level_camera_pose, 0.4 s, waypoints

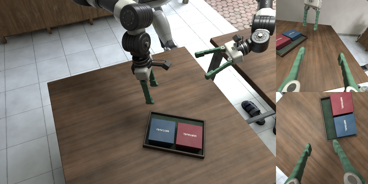R 60 707 581, 25 97 -7, -22 -1 -98, 82. L 292 693 727, -90 42 -14, -15 0 99, 124. Camera 825, 0 77 63, 100 0 0
R515677395525597493478499402082 L573673432410542486485500599124

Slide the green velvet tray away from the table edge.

R511674400525597495478500402124
